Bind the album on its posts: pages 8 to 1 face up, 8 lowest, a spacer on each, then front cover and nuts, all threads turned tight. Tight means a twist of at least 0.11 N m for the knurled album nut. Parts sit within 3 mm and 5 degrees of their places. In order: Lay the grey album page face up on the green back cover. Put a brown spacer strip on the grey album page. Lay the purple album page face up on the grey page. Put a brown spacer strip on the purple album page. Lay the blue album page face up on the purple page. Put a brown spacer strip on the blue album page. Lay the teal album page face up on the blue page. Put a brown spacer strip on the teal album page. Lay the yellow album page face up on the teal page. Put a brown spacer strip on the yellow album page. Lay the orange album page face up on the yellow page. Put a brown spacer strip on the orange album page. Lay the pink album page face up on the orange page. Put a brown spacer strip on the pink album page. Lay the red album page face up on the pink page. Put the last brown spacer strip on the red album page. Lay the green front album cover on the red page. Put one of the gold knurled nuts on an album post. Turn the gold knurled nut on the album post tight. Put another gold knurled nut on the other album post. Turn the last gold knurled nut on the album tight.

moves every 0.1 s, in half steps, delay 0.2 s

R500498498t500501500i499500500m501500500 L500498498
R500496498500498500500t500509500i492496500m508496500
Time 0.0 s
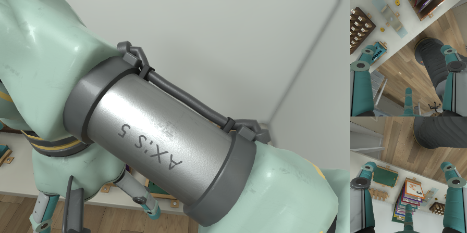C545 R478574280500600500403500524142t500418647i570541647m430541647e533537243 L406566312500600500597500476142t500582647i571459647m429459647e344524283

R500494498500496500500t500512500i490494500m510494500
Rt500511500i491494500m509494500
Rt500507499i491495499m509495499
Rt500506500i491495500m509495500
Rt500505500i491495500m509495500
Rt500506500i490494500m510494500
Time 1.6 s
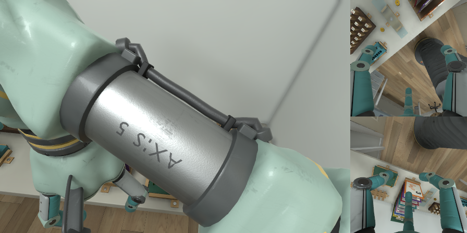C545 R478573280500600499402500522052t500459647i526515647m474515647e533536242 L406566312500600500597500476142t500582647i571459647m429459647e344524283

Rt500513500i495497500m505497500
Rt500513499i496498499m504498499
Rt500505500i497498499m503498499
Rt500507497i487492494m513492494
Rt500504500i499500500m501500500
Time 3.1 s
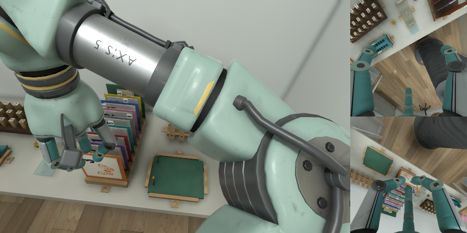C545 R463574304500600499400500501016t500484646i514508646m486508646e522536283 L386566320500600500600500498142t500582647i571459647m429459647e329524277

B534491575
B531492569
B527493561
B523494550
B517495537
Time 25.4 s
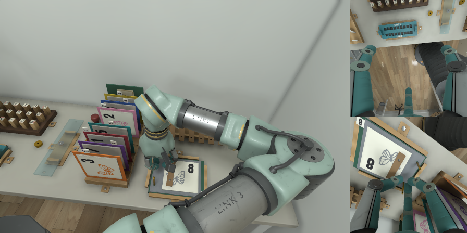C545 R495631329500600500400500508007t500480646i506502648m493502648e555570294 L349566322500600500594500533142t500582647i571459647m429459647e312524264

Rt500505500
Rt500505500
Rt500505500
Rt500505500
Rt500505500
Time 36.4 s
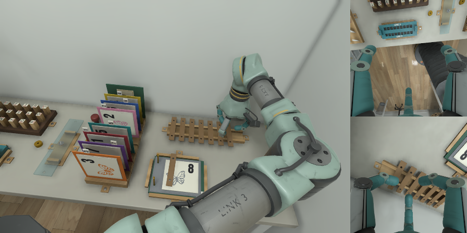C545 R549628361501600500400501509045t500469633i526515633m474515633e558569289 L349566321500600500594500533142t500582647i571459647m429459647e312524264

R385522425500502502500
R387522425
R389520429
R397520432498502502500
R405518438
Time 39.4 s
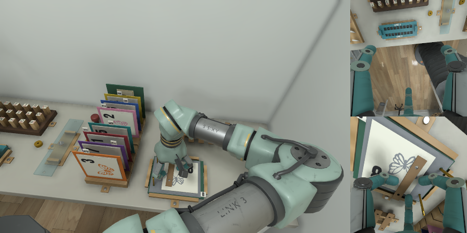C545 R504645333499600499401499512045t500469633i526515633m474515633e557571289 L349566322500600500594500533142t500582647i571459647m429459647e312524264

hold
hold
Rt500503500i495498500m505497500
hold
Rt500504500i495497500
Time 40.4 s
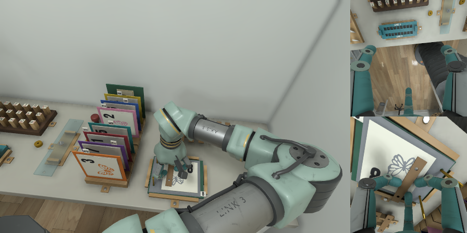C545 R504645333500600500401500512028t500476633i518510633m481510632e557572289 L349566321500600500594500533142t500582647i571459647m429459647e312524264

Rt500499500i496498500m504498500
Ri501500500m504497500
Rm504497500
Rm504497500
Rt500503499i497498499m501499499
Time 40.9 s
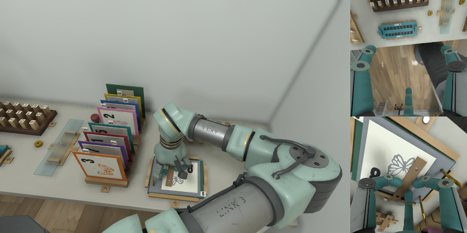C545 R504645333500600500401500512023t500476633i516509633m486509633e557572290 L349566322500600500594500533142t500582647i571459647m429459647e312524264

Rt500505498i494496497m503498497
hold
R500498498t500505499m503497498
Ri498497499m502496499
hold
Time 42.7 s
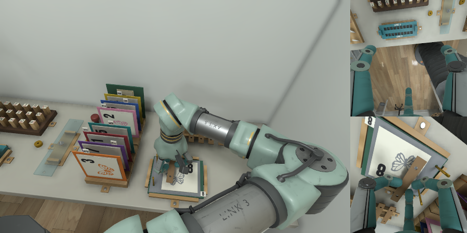C545 R504636333500600500401500512019t500477633i512508632m488508632e558570288 L349566322500600500594500533142t500582647i571459647m429459647e312524264

hold
R498492498
hold
hold
hold
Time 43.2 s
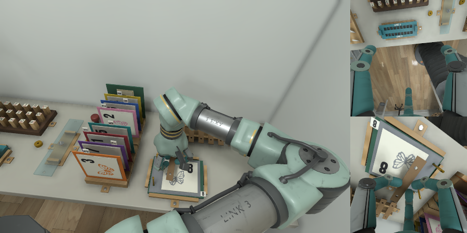C545 R504635333500600500401500512019t500477633i512508632m488508632e558570288 L349566322500600500594500533142t500582647i571459647m429459647e312524264

hold
R484488491500498498500
R467478481498494494500
R453476476498492492500
R451482476498494490500
R463496482498496492500
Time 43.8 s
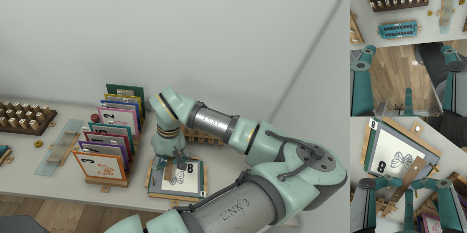C545 R500632331502600499401502510019t500477633i512508632m488508632e557570291 L349566321500600500594500533142t500582647i571459647m429459647e312524264

R477504489
hold
hold
hold
hold
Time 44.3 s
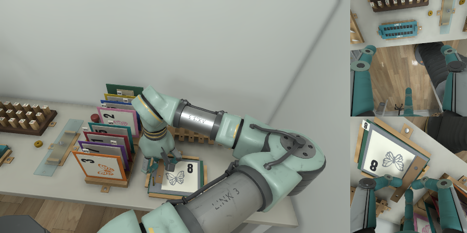C545 R496633329505600498400506508019t500477633i512508632m488508632e554571296 L349566322500600500594500533142t500582647i571459647m429459647e312524264

hold
R500498498
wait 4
R490498498
R482498497500498500500
R472500497
R470500497500496500500
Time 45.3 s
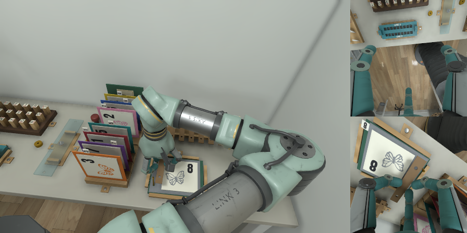C545 R495633329505600498400505508019t500477633i512508632m488508632e553572297 L349566321500600500594500533142t500582647i571459647m429459647e312524264

R476504499
R486506499
R494510498
R498512496
R498518496
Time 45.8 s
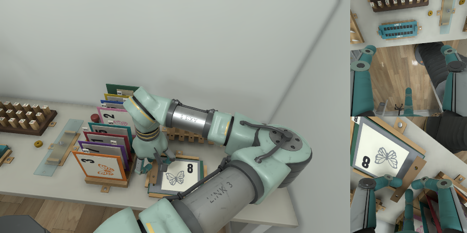C545 R491634330505600498400506506019t500477633i512508632m488508632e551573300 L349566322500600500594500533142t500582647i571459647m429459647e312524264

R498526498
R498534498
R500540498
R500538498
R500534498
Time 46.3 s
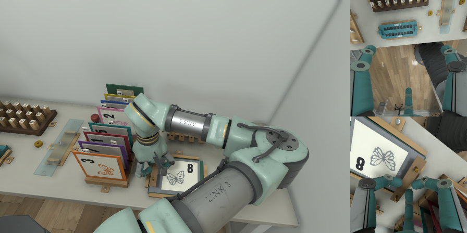C545 R491640329505600498400506506019t500477633i512508632m488508632e551575300 L349566322500600500594500533142t500582647i571459647m429459647e312524264

R498522498
hold
hold
hold
R500498496
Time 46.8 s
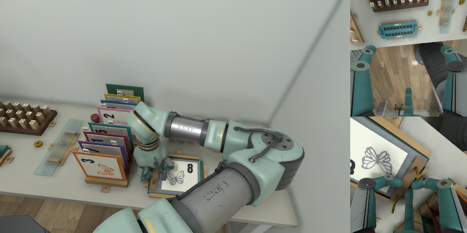C545 R491645330505600498400505506019t500477633i512508632m488508632e551576300 L349566322500600500594500533142t500582647i571459647m429459647e312524264

hold
Rm499497500
Rt500502499i500499500m500499500
Rt500499500i501500500m499500500
Rt500497500i502501500m498501500
Rt500496500i503502500m497502500
Rt500495499i509505500m491505500
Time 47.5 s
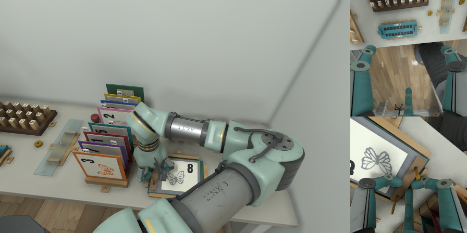C545 R491645329505600498400505506020t500476633i513508632m488508632e551576300 L349566322500600500594500533142t500582647i571459647m429459647e312524264

Rt500499500m491504501
Rt500501500i506503501
Rt500502500
hold
Ri501500500
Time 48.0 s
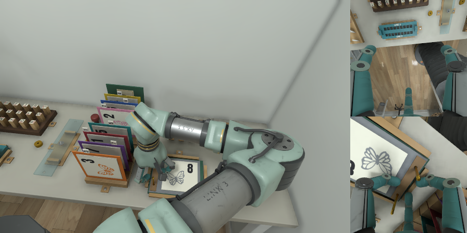C545 R491645329505600498400505506036t500474633i522513633m478513633e551576300 L349566322500600500594500533142t500582647i571459647m429459647e312524264

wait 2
R498486498
R498472498
R498452498
R500436498
R500426498
R500422498
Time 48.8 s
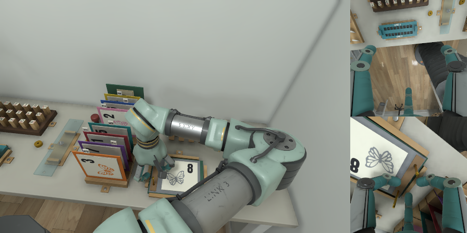C545 R491640329505600498400505506036t500474633i522513633m478513633e551575300 L349566322500600500594500533142t500582647i571459647m429459647e312524264

R500420498
R498424496
R498434496e496476506 Le502502504
R498450496
R500468498
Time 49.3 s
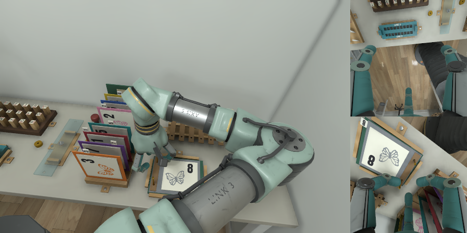C545 R491625329505600498400505506036t500474633i522513633m478513633e551571300 L349566322500600500594500533142t500582647i571459647m429459647e312524264

hold
hold
hold
hold
Rt500498502i502501502m498501502
Rt500487509i512507510m487507510
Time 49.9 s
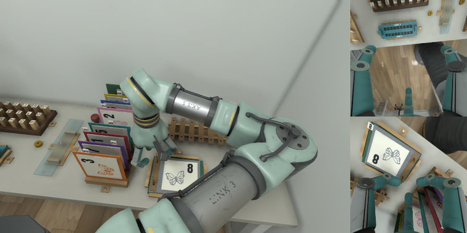C545 R491622329505600498400505506036t500474633i522513633m478513633e551569300 L349566322500600500594500533142t500582647i571459647m429459647e312524264

Rt500466516i530517516m470517516
Rt500455512i539523512m460523512
Rt500460503i535520503m465520503
Ri521512498m479512498
Rt500490498
Rm497502499
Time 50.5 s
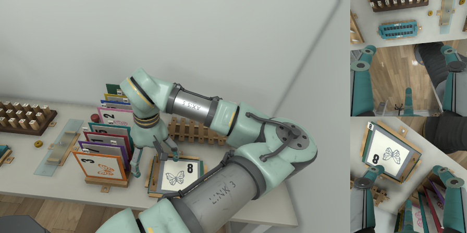C545 R491622329505600498400505506136t500424648i565538648m435538648e551569300 L349566322500600500594500533142t500582647i571459647m429459647e312524264

hold
R498492496500498500500t500512500i493496500m507496500
R498484496500494500500t500513500i490494500m510494500
R498476496500488500500t500511499i491495499m509495499
R498468498500482500500t500507499i491495499m508495499
R498464496500478502500t500506500i491495500m509495500
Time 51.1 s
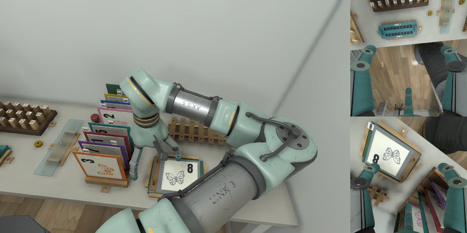C545 R491621329505600498400505505127t500429647i562536647m438536647e551568300 L349566322500600500594500533142t500582647i571459647m429459647e312524264

R500464496500476502500t500505500i490494500m510494500
R500466496500474502500t500505500i490494500m510494500
R500470494500474500500t500506500i490494500m510494500
R498470494500474500500t500507500i490494500m510494500
R498470494500474500500t500508500i490494500m510494500
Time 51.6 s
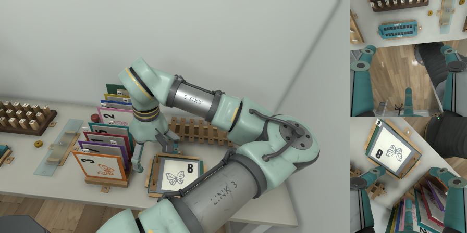C545 R491615329505600499401504490099t500439647i548528647m452528647e551567300 L349566322500600500594500533142t500582647i571459647m429459647e312524264

R498470494500474500500t500509500i490494500m510494500
R500470494500474500500t500509500i490494500m511494500
R500470494500474500500t500509500i490494500m511494500
R500470494500474502500t500512500i489494500m511494500
R500470494500474502500t500512500i489494500m511494500
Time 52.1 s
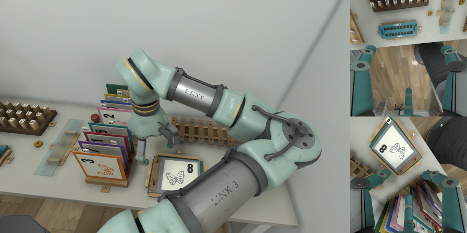C545 R491609328505600499404504472067t500452647i533519647m467519647e551565301 L349566322500600500594500533142t500582647i571459647m429459647e312524264

R498470496500474502500t500512500i489494500m511494500
R498470496500474500500t500512500i489494500m511494500
R498470494500474500500t500512500i495497500m505497500
R498470494500472500500t500512500i496497500m504498500
R498470494500474500500t500503499i495497498m505497498
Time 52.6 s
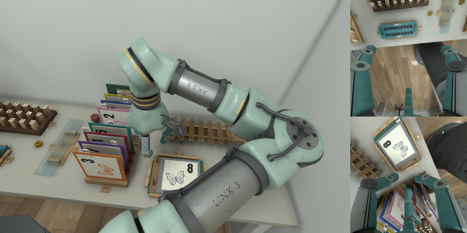C545 R491604328504600500410503456031t500471647i517510647m483510647e551563301 L349566322500600500594500533142t500582647i571459647m429459647e312524264

R496472494500474500500t500510495i484491491m516491491
R494474494498474500500t500504499i499499499m501499499
R488478495498474500500t500509497i492496496m508495496
R484480495498474500500t500513494i486492491m514492491
R478484495500474502500t500498502i505503503m495503503
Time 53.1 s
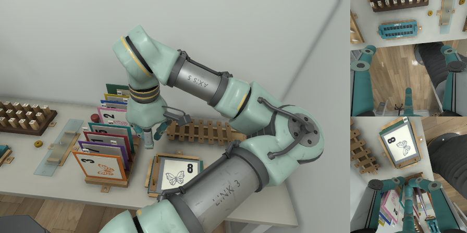C545 R490599327503600500420503440009t500483644i509505643m491505643e550561302 L349566322500600500594500533142t500582647i571459647m429459647e312524264

R474488497500474502500t500499501i499500500m501501500
R470492497500472502500t500495504i508506504m492507504
R466494497500474500500
R462496496500474500500i506504503m494504503
R460496496500474500500t500499501
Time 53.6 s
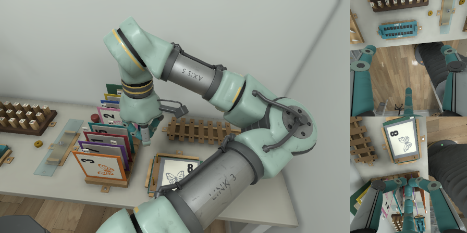C545 R486597327502600500432502427010t500485645i510505644m490506645e547560305 L349566322500600500594500533142t500582647i571459647m429459647e312524264

R458498496500474502500
R460498498500474502500
R460498498500474502500
R460498496500474500500
R458498496500474500500
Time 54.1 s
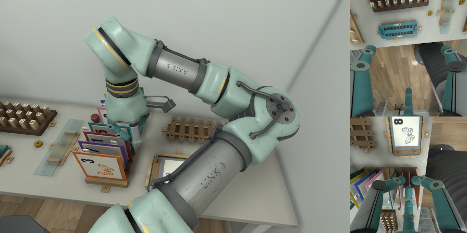C545 R478597327502600500445501416017t500483647i514508646m486508647e542559311 L349566322500600500594500533142t500582647i571459647m429459647e312524264

R458498496500472500500
R458498498500472502500
R460498498500474502500
R460500498500474502500
R460500498500474502500
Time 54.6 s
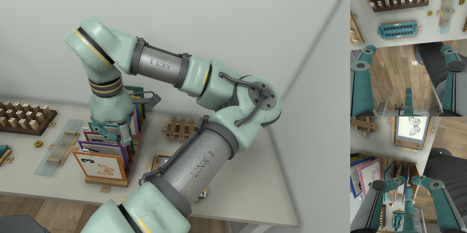C545 R470597327501600500462501408017t500483647i514508646m486508647e535558317 L349566322500600500594500533142t500582647i571459647m429459647e312524264

R460498496500474500500
R458498496500474500500
R458498496500474500500
R458498498500474502500
R464502498500476502500
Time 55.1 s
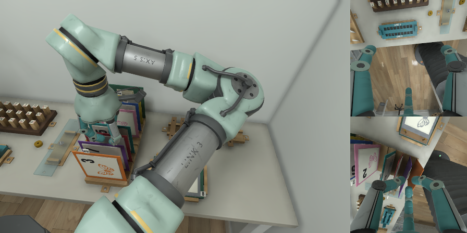C545 R462597327501600500480501402017t500483647i514508646m486508647e529557322 L349566322500600500594500533142t500582647i571459647m429459647e312524264

R474504497500482502500
R484506497
hold
R496502498500498500500
hold
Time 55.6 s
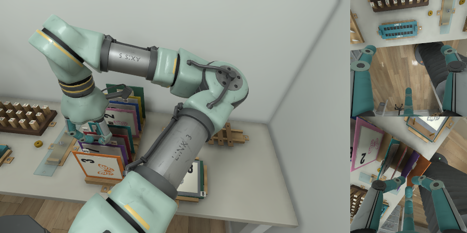C545 R457598327500600500491500400017t500483647i514508646m486508647e525557325 L349566322500600500594500533142t500582647i571459647m429459647e312524264

R500498498
hold
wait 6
R502508496
R502518496
R502530496
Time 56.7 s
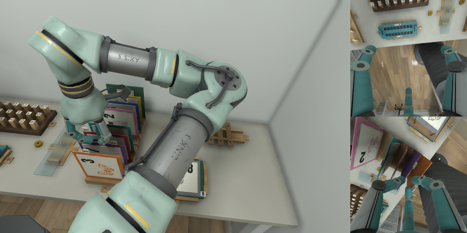C545 R457599327500600500492500400017t500483647i514508646m486508647e525557325 L349566321500600500594500533142t500582647i571459647m429459647e312524264

R500538498
R500542498
R500542498
R500534498
R500526498
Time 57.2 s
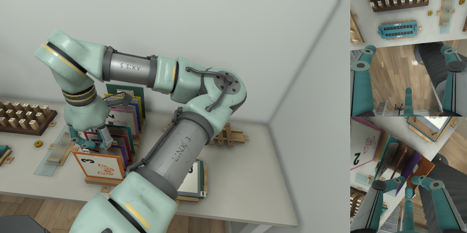C545 R457605327500600500492500400017t500483647i514508646m486508647e525562325 L349566322500600500594500533142t500582647i571459647m429459647e312524264

hold
hold
hold
hold
Rt500505500i497498500m503498500
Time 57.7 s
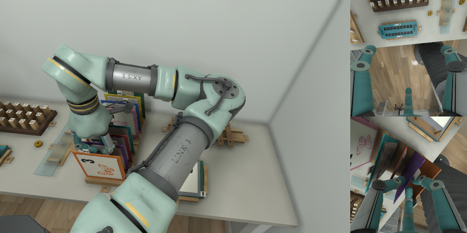C545 R457610327500600500492500400017t500483647i514508646m486508647e526564325 L349566321500600500594500533142t500582647i571459647m429459647e312524264

Ri496498500m504497500
Rt500506500i496498500m504497500
Rt500500499i496498500m505497500
Ri495497500m505497500
Rt500500499m500500499
Ri495497499
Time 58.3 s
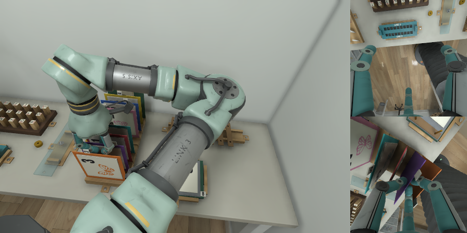C545 R457610327500600500492500400008t500487647i510506647m490506647e526564325 L349566322500600500594500533142t500582647i571459647m429459647e312524264

Rt500506498i493496496m508495496
Rt500516491i480488485m522487486
Rt500525484i471482473m532482474
R498496498t500527482i468481469m532481470
R498482498
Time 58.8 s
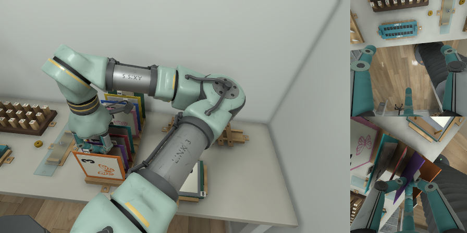C545 R457610327500600500492500400001t500488646i506503646m495503645e526564325 L349566322500600500594500533142t500582647i571459647m429459647e312524264

R500462498i469482470
R504432496
R516414495500500504500
R550416494501500514500
R590434490501500524500
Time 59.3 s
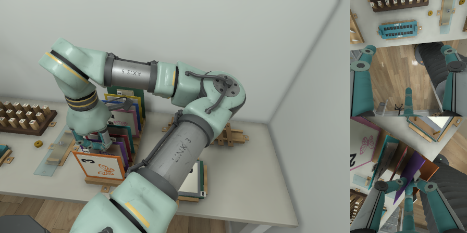C545 R457604327500600500492500400000t500488646i505503645m495503645e526559324 L349566322500600500594500533142t500582647i571459647m429459647e312524264

R624454489501500532500
R644470486504500536500
R650476485504500538500
R652480485504500538500
R650480485504500538500
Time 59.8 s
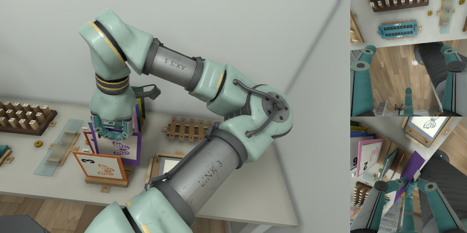C545 R476593326482598501492500400000t500488646i505503645m495503645e551562300 L349566321500600500594500533142t500582647i571459647m429459647e312524264

R646482488502502538500
R628488492494510536500e548524368
R606496497486518535500e528518409
R576502505475524531500e512514451
R552508510471528525500
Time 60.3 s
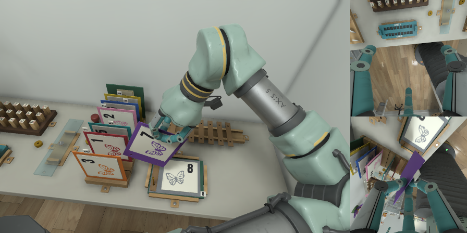C545 R503590324457590502490497401000t500488646i505503645m495503645e565567269 L349566321500600500594500533142t500582647i571459647m429459647e312524264

R539510512467528523500
R533512513465530522500
R530512511465530522500
R530512511465530522500
R530512511465530522500
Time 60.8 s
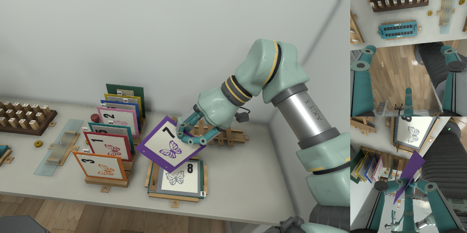C545 R513592326441581494474474407000t500488646i505503645m495503645e566568265 L349566322500600500594500533142t500582647i571459647m429459647e312524264

R531512513465530522500
R531512513465530522500
R528512511465530522500
R526516509465530522500
R524520505465530522500
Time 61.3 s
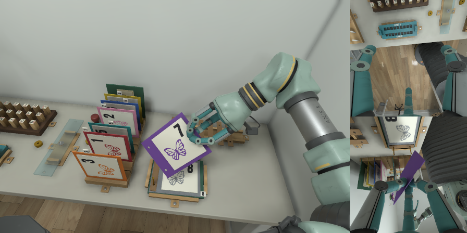C545 R519594328428569489463449423000t500488646i505503645m495503645e566568266 L349566322500600500594500533142t500582647i571459647m429459647e312524264

R522526501465530522500
R518532497465530522500
R514538495465530522500
R512544491465530522500e502512490 Le502500504
R510546490465530522500
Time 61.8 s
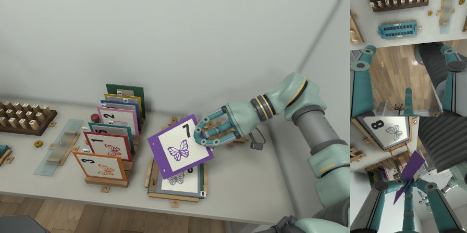C545 R523599329417554490459427446000t500488646i505503645m495503645e566568265 L349566322500600500594500533142t500582647i571459647m429459647e312524264

R507548488465530522500
R505548488465530522500
R505548488465530522500
R505548488465530522500
R507550488467530519500
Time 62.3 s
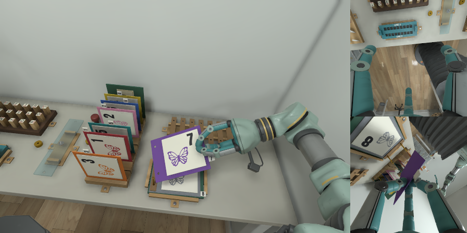C545 R524608328408539496463411474000t500488646i505503645m495503645e566570262 L349566322500600500594500533142t500582647i571459647m429459647e312524264

R505552488469526517500
R506552490475522515500
R502542492482516511500
R500530496
hold
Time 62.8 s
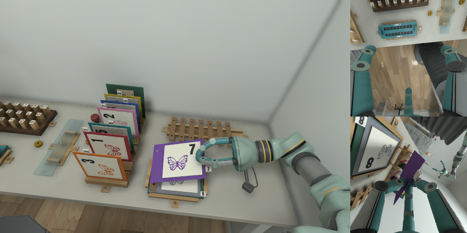C545 R526618327404527506473404499000t500488646i505503645m495503645e566571261 L349566321500600500594500533142t500582647i571459647m429459647e312524264

R500504496500500500500
Re498506502
hold
R498496498
R498498498
